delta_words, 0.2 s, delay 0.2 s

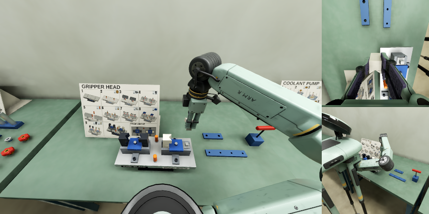R 130 361 317, 1 100 1, -6 1 -100, 27. Base. Head 1 41. Camera 536, 0 65 76, 100 0 0

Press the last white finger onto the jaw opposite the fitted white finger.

R left 20 up 17 near 75 tipnear 1 ccw 2 tipleft 1 close 27 B500500500
